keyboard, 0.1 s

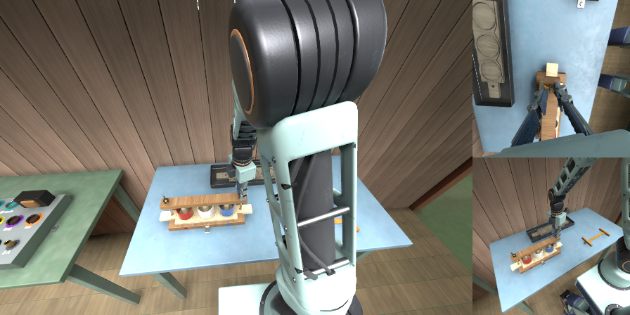R 20 560 407, 1 100 0, 41 0 -91, 19. Base. Camera 718, 0 67 74, 100 0 0

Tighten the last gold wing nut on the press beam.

> x19
